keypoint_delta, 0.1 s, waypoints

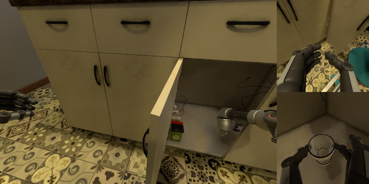R 684 653 626, 66 49 57, 65 0 -76, 60, tips 0 -43 145, 23 78 145, 0 35 147, -23 78 145. L -335 228 265, 66 60 44, 55 0 -83, 10, tips 0 15 145, 23 -14 147, 0 -13 147, -23 -13 146. Base. Head -14 32. Camera 871, 0 52 85, 100 0 0

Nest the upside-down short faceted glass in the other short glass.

R500503500509500489490500511t500519497i500501500m500473492r500501500 L500500500502500496497500504t500500500i500501499m500500500r500500500 B500500500 E499501
